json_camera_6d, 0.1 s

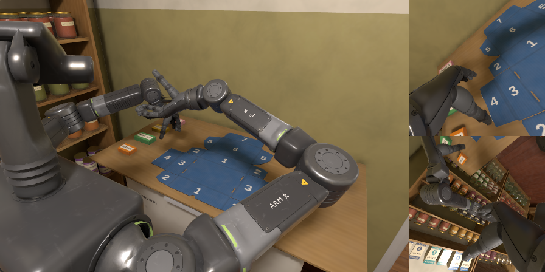R -163 -133 692, -83 -54 13, -43 77 48, 96, tips 15 -12 123, 21 106 124, 4 106 125, -13 107 122, -28 104 102. L -147 -15 1004, -8 92 38, -50 29 -81, 96, tips 15 12 123, 21 -106 124, 4 -106 125, -13 -107 122, -28 -104 102. Base. Camera 1469, 1 -87 -49
{"right": {"position": [-0.163, -0.133, 0.692], "rotation": [0.358, -0.347, 0.867, -0.426, 0.766, 0.482], "gripper": 0.096, "thumb": [0.015, -0.012, 0.123], "index": [0.021, 0.106, 0.124], "middle": [0.004, 0.106, 0.125], "ring": [-0.013, 0.107, 0.122], "little": [-0.028, 0.104, 0.102]}, "left": {"position": [-0.147, -0.015, 1.004], "rotation": [0.860, 0.257, -0.441, -0.504, 0.292, -0.813], "gripper": 0.096, "thumb": [0.015, 0.012, 0.123], "index": [0.021, -0.106, 0.124], "middle": [0.004, -0.106, 0.125], "ring": [-0.013, -0.107, 0.122], "little": [-0.028, -0.104, 0.102]}, "base": [0.000, 0.000, 0.000]}

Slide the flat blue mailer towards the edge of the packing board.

{"right": {"position": [-0.100, -0.183, 0.721], "rotation": [0.354, 0.208, 0.912, -0.816, 0.545, 0.193], "gripper": 0.096, "thumb": [0.015, -0.012, 0.123], "index": [0.021, 0.106, 0.124], "middle": [0.004, 0.106, 0.125], "ring": [-0.013, 0.107, 0.122], "little": [-0.028, 0.104, 0.102]}, "left": {"position": [-0.146, -0.016, 1.003], "rotation": [0.860, 0.257, -0.441, -0.504, 0.292, -0.813], "gripper": 0.096, "thumb": [0.015, 0.012, 0.123], "index": [0.021, -0.106, 0.124], "middle": [0.004, -0.106, 0.125], "ring": [-0.013, -0.107, 0.122], "little": [-0.028, -0.104, 0.102]}, "base": [0.000, 0.000, 0.000]}
